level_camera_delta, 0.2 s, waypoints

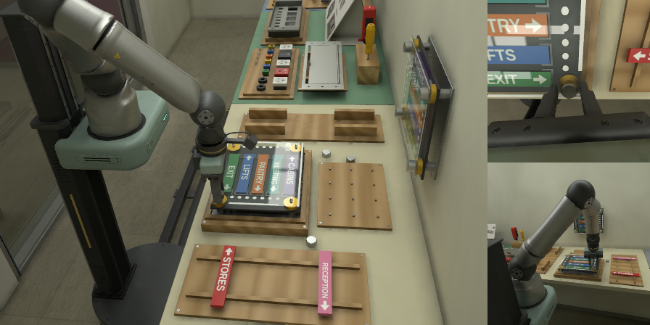R -109 708 863, 0 100 0, -5 0 -100, 33. Base. Camera 786, -4 59 81, 100 7 0

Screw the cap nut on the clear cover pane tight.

R500501500500449500500 B500500500
